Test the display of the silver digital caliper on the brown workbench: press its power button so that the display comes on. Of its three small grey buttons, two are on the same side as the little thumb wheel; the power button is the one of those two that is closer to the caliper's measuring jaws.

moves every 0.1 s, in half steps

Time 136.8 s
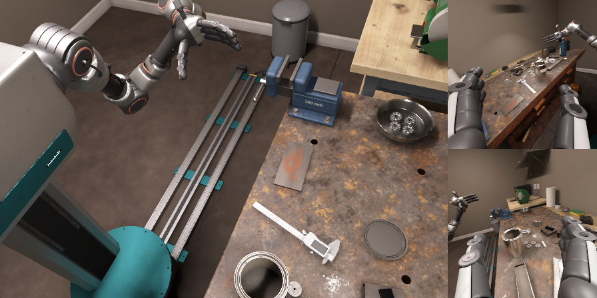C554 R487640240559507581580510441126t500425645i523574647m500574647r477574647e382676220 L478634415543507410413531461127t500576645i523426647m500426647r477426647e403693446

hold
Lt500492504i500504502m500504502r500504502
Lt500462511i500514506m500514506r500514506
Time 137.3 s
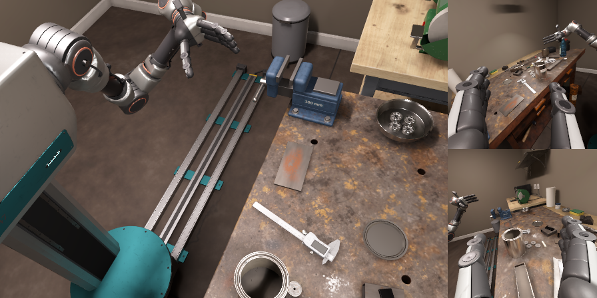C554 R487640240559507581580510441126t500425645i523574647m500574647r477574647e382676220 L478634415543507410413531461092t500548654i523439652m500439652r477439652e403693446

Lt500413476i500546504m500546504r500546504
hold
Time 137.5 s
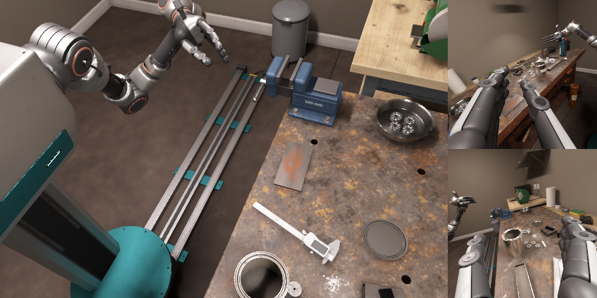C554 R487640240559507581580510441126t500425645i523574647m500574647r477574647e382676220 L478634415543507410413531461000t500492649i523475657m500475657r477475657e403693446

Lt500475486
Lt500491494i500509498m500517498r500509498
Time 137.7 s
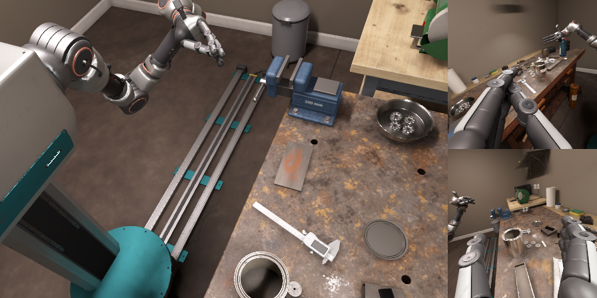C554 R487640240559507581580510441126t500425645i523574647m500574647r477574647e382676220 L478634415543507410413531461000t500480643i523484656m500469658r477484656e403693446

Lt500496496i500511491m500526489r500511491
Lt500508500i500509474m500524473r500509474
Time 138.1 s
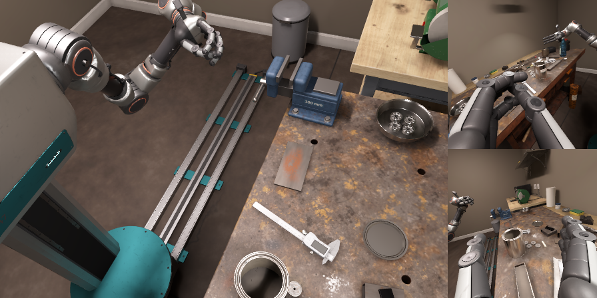C554 R487640240559507581580510441126t500425645i523574647m500574647r477574647e382676220 L478634415543507410413531461000t500483643i523499639m500474649r477499639e403693446

Li500491481m500514468r500491481
Lt500508500m500504485
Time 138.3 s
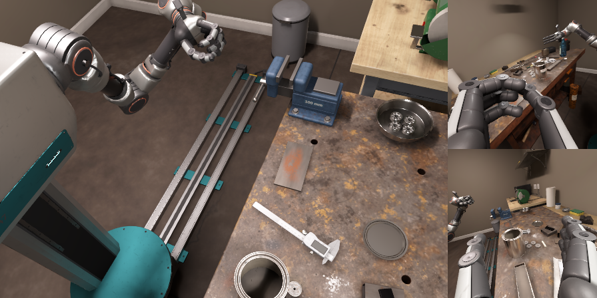C554 R487640240559507581580510441126t500425645i523574647m500574647r477574647e382676220 L478634415543507410413531461000t500497645i523493613m500487616r477493613e403693446

Lt500506500i500496497r500496497
Lt500501499i500498496m500500496r500498496
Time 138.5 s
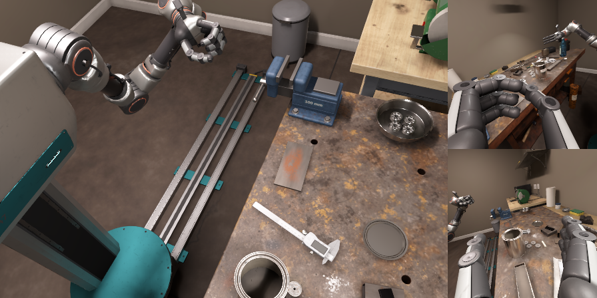C554 R487640240559507581580510441126t500425645i523574647m500574647r477574647e382676220 L478634415543507410413531461000t500499643i523490612m500487613r477490612e403693446

L507502488502498504500m500501496
L516506469504494508500t500501501m500501496
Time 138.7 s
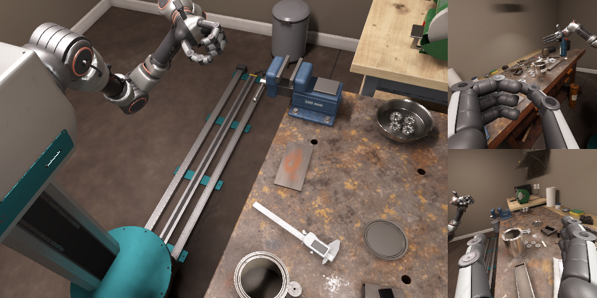C554 R487640240559507581580510441126t500425645i523574647m500574647r477574647e382676220 L479634414543508410413530461000t500500644i523489609m500487610r477489609e403693447

L528512451509492512500t500500501m500501498
L536518434511488516500
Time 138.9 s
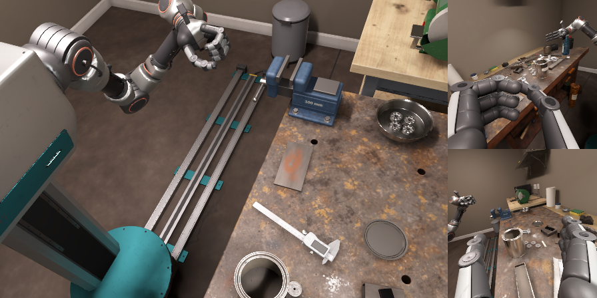C554 R487640240559507581580510441126t500425645i523574647m500574647r477574647e382676220 L482636408545512412413527459000t500501644i523489608m500488609r477489608e404693447

L542524423511486519500m500501499
L544530417512484520500
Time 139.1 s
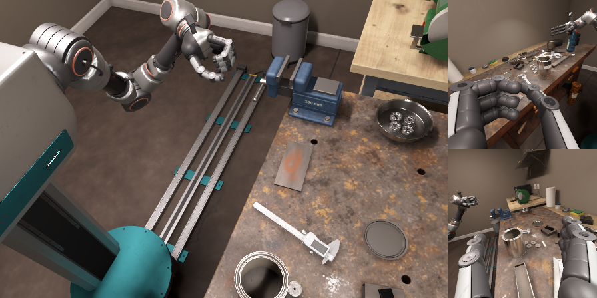C554 R487640240559507581580510441126t500425645i523574647m500574647r477574647e382676220 L486638400549520415413523456000t500501645i523489608m500488609r477489608e406692448

L545536416514482521500
L545538416513484523500
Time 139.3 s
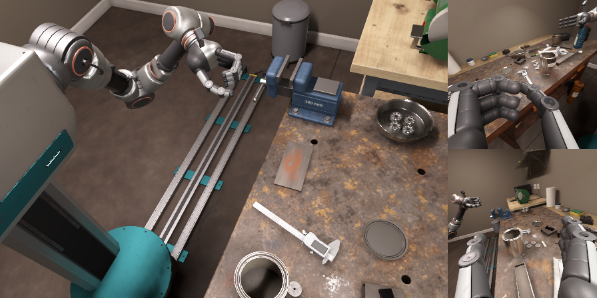C554 R487640240559507581580510441126t500425645i523574647m500574647r477574647e382676220 L492643390552528419415518451000t500501645i523489608m500488608r477489608e410691450

L544540417513484523500
L544544417514482521500e572488495
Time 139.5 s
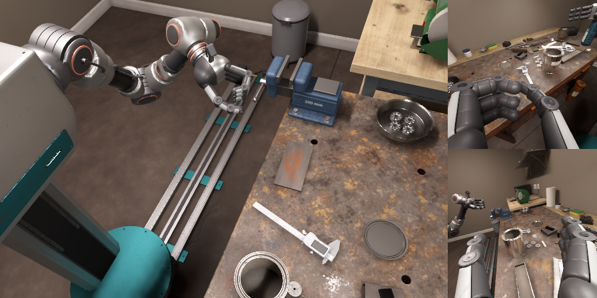C554 R487640240559507581580510441126t500425645i523574647m500574647r477574647e382676220 L497647381554537424416513447000t500501645i523489608m500488608r477489608e417689451

L544548417514484521500e580490478
L543550419513484523500e581492467
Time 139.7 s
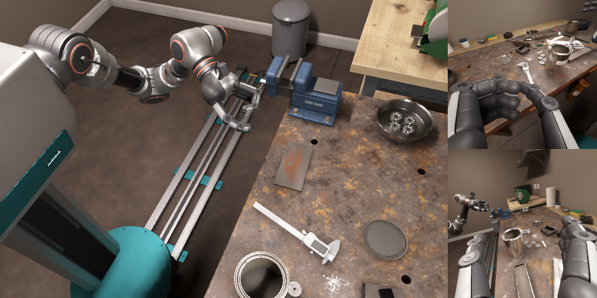C554 R487640240559507581580510441126t500425645i523574647m500574647r477574647e382676220 L501653372555545430419510443000t500500645i523489608m500488608r477489608e426688449

L543552422514482524500e584494454
L544552423514484524500e582496440
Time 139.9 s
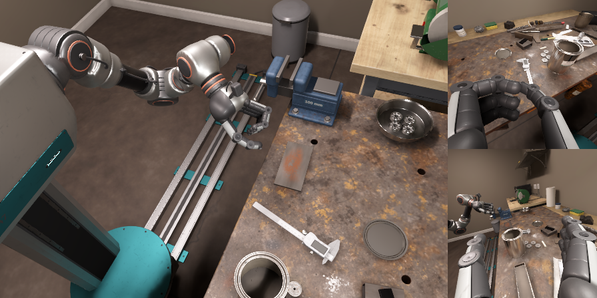C554 R487640240559507581580510441126t500425645i523574647m500574647r477574647e382676220 L506659363555554436422506438000t500500645i523489608m500488608r477489608e435687444

L544554423513484523500e572500430
L543558425514484521500e563500422
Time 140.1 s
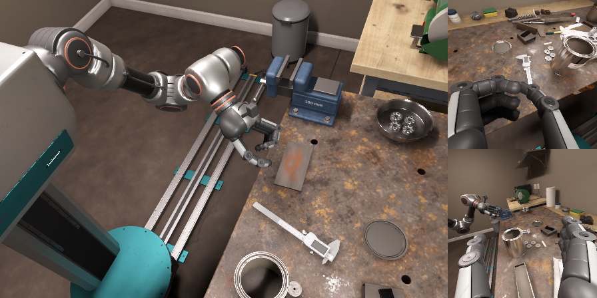C554 R487640240559507581580510441126t500425645i523574647m500574647r477574647e382676220 L511665355554561442425502433000t500500645i523489608m500488608r477489608e443687436

L545560426512488517500e543504425
L545562429507492511500e523508434
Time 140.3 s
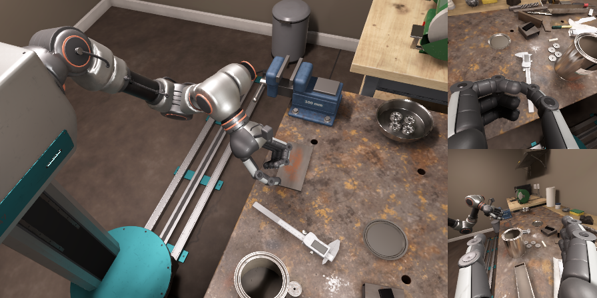C554 R487640240559507581580510441126t500425645i523574647m500574647r477574647e382676220 L516672346552567448429501430000t500500645i523489608m500488608r477489608e448688428

L542560439e508512448
L536554450
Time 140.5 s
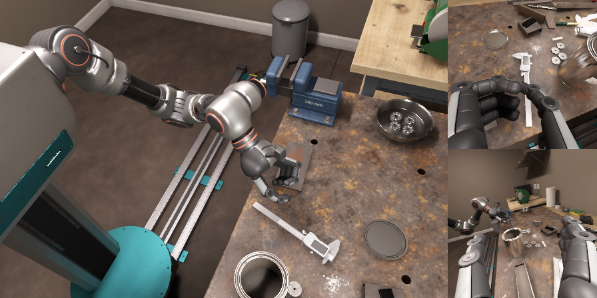C554 R487640240559507581580510441126t500425645i523574647m500574647r477574647e382676220 L521679339552569449430500429000t500500645i523489608m500488608r477489608e449689421

L528544464
L521532476
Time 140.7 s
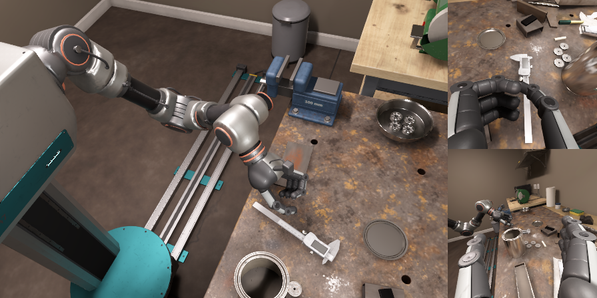C554 R487640240559507581580510441126t500425645i523574647m500574647r477574647e382676220 L524684335552569449430500429000t500500645i523489608m500488608r477489608e449690418

L511518486
L506508495
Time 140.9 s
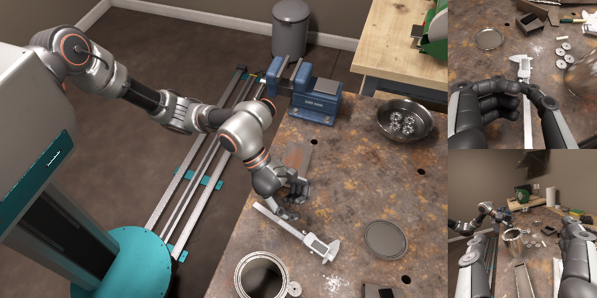C554 R487640240559507581580510441126t500425645i523574647m500574647r477574647e382676220 L526686333552569449430500429000t500500645i523489608m500488608r477489608e449690417

hold
hold
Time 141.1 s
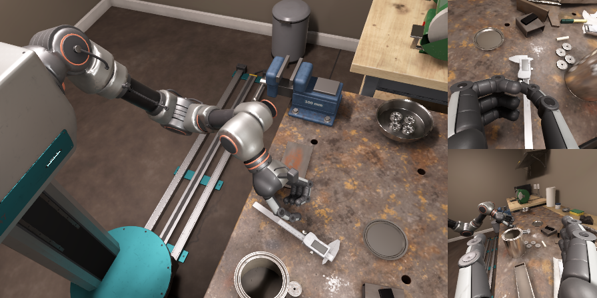C554 R487640240559507581580510441126t500425645i523574647m500574647r477574647e382676220 L526686333552569449430500429000t500500645i523489608m500488608r477489608e449690417

hold
L515506487
